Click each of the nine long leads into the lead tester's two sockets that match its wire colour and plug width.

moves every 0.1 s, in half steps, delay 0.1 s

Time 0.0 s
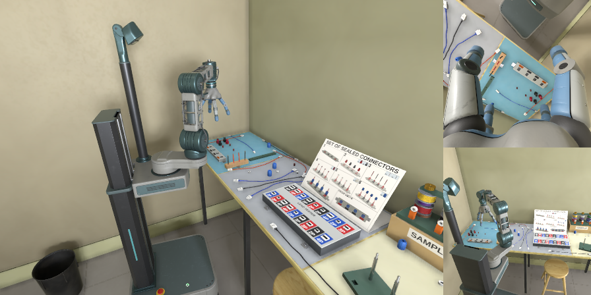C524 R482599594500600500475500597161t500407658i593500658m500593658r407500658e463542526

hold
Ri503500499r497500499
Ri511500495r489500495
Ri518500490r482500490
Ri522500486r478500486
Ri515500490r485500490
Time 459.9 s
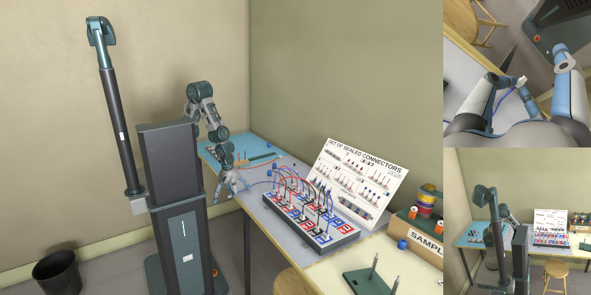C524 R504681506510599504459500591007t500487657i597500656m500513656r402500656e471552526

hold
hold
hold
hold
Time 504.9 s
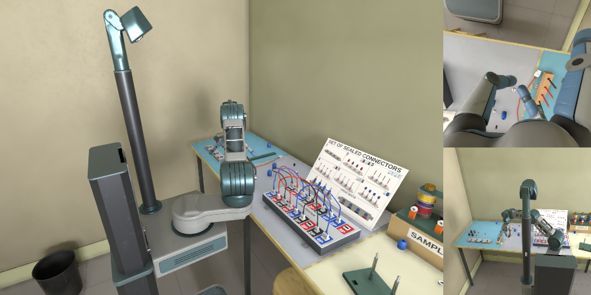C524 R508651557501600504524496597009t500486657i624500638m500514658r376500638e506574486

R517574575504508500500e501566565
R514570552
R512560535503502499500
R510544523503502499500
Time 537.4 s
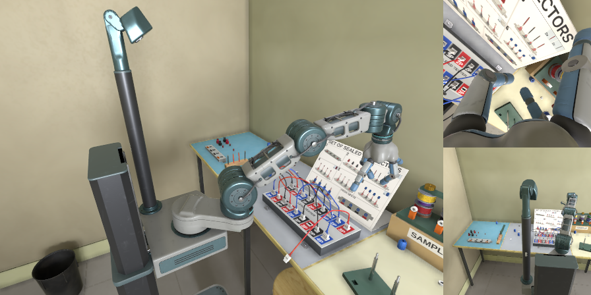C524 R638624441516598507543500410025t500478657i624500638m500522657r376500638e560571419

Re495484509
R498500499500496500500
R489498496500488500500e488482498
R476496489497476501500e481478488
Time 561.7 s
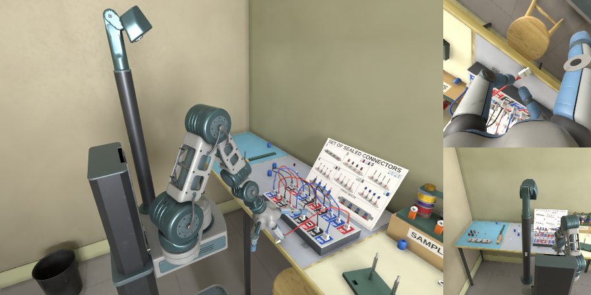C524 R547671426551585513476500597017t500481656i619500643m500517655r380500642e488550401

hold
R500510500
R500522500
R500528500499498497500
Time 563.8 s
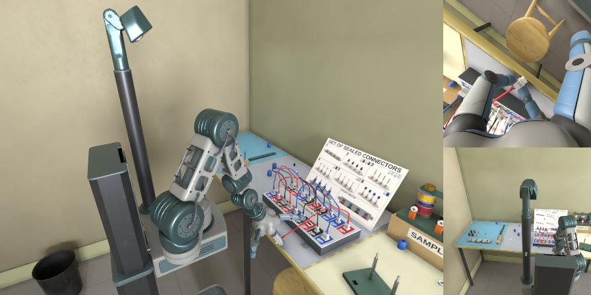C524 R547678426552584513476500597013t500483657i618500642m500515657r382500643e493555406

Ri493500505r507500505
Rt500507497r507500505
Ri495500504r507500505
R502494501499500502500i495500504r507500504
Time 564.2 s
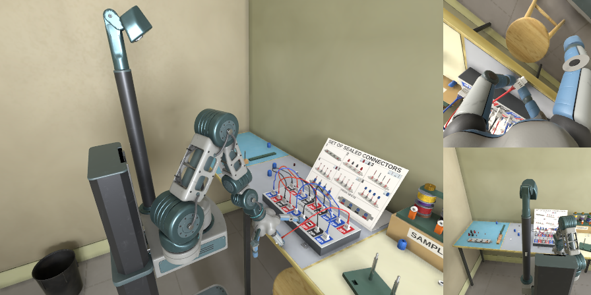C524 R547678426552584513476500597013t500484657i612500647m500515657r391500649e493555406

R502484501499498504500i494500504r507500504
R506470502499494508500i493500504r508500504
R512454502498492512500i493500504
R528440506494488521500i494500503r506500503
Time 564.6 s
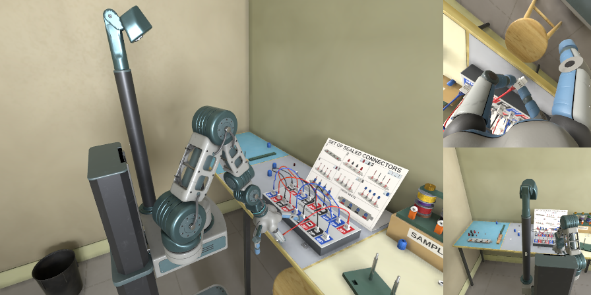C524 R548672426547587513472500596013t500484657i604500652m500515657r399500654e491550400

R545426511488482532500i495500503
R561436515487480536500i495500503
R572470514489484530500
R565506514493492519500
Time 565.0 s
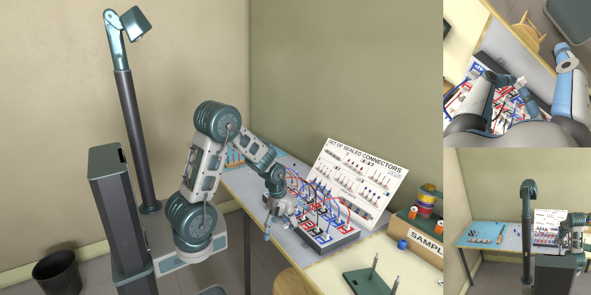C524 R559661428525596510461500592013t500484657i599500655m500515657r402500655e499548395

R548526514499496504500e550526521
R526532510501500496500e526524516
R509528504502500494500e515516510
R502520501
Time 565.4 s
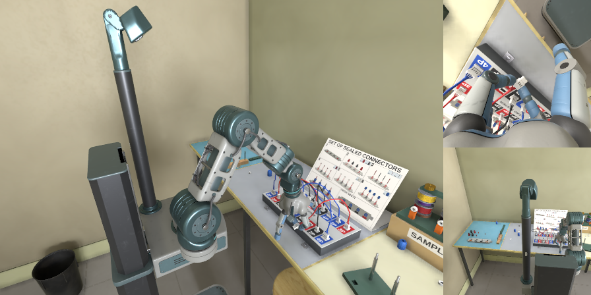C524 R565667431523597510459500591013t500484657i598500656m500515657r403500656e507552398

hold
hold
R500500500
hold
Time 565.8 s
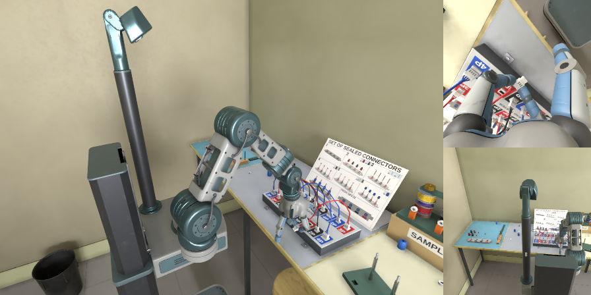C524 R565668430524596511459500591013t500484657i598500656m500515657r403500656e507553399

Rt500506497m500491496
R502504501t500505498m500493497
R502508501499502502500t500504499i502500499m500495498r498500499
R502510501t500503499i505500497m500495498r495500498
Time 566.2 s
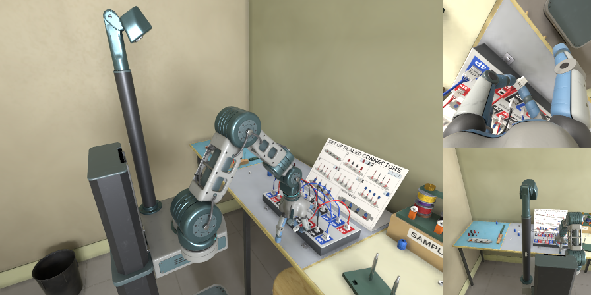C524 R566669430524597510459500591014t500483657i598500656m500516657r402500655e508553399

R500510500t500502499i508500496m500496498r492500496
R500510500i509500495r491500495
R500510500i508500495m500497499r492500495
R500512500t500502499i507500496r493500496
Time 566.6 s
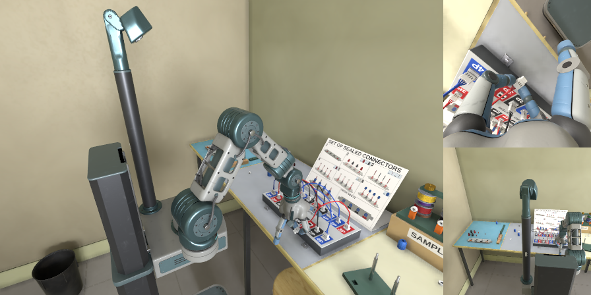C524 R566671431523597510460500592014t500483657i607500651m500516657r393500651e509554400

R498512499i506500496m500498499r494500496
R498512499i505500497r495500497
R500510500r496500497
R500510500i503500498r497500498
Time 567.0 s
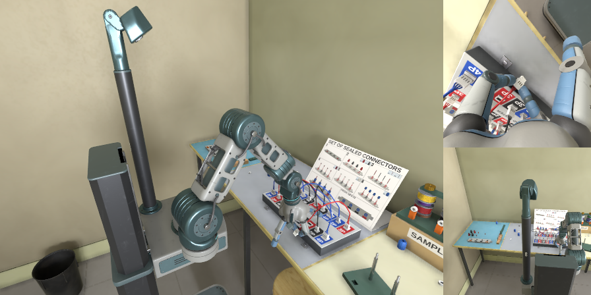C524 R566673430523597510460500592015t500483657i614500647m500517658r387500647e511555401

R500512500
R500512500r498500499
R500510500i501500499
R500506500i501500499r499500499
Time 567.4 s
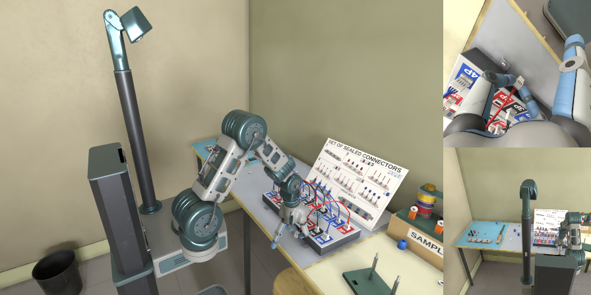C524 R566676430523597510460500592015t500483657i615500646m500517658r384500645e512556402

R500504500t500501500i501500499
hold
hold
R501498498t500503499m500496498
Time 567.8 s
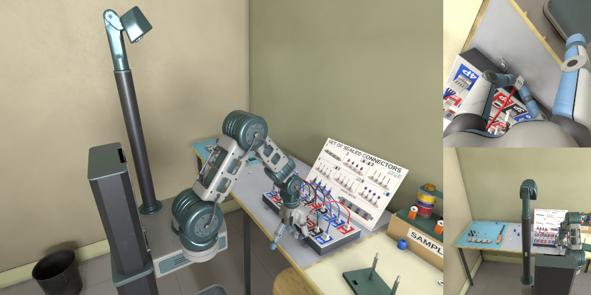C524 R566676431523597510460500592015t500483657i616500645m500516657r384500645e512556402

R499494497t500505497i496500503m500492496r504500503
R496490499i493500505m500491496r507500505
R493486497t500505497i493500505r507500505
R493476497499500504500t500505498i493500505m500491496r507500505
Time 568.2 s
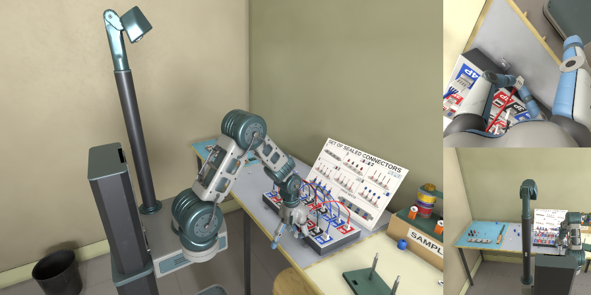C524 R565674430523597510460500592013t500484656i611500649m500516657r389500648e511555401

R494466498498500506500i493500504r507500504
R506464502501500496500i493500504r507500504
R514466508506500483500r506500504
R527464513513500473500i494500503r507500503
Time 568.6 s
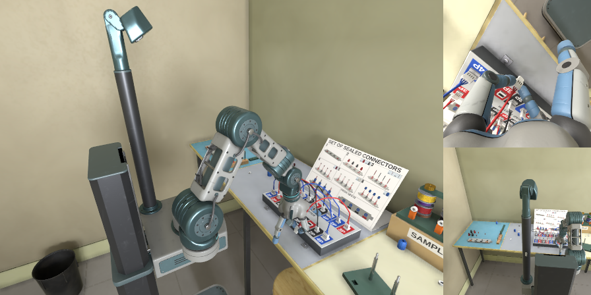C524 R566667430527596511460500592013t500484657i603500653m500516657r397500653e506552398

R538464519514500469500
R544478519511500476500i496500502r502500501
R542494518508500486500i497500501r502500501
R533502515503500493500e512514509
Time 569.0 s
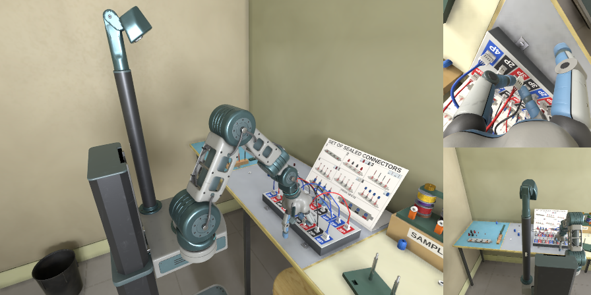C524 R575662434542589519460500592013t500484657i598500655m500516657r401500655e505551398

R520502510501500496500
R507502505
R504500501501500498500
hold
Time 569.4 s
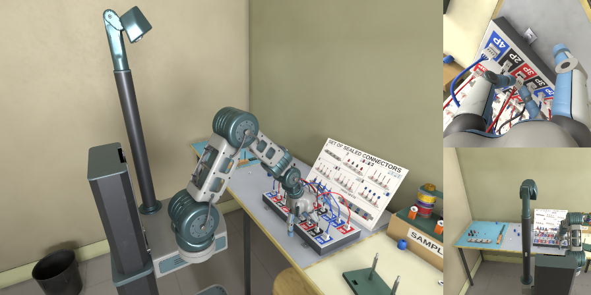C524 R578663436544588519460500592013t500484657i597500656m500516657r403500656e506553399

hold
hold
hold
R504504501496496500500
R506506502493494502500
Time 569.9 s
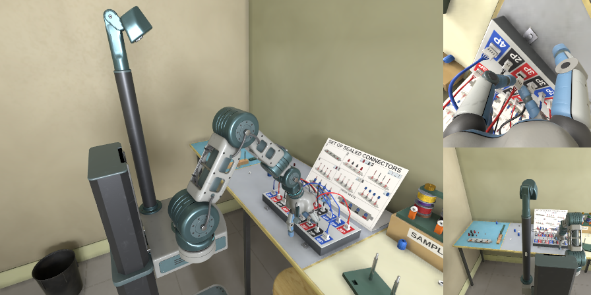C524 R577663436544588519460500591013t500484657i597500656m500516657r403500656e506553399

R507506505491494501500
R505506504493496502500
R503510503
R502512501
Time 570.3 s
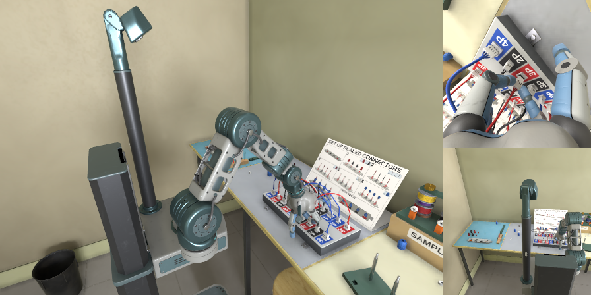C524 R579664436543589516456505590013t500484657i597500656m500516657r403500656e508554401

R498510499502498501500
R493506497506498502500
R493504495505500504500
hold
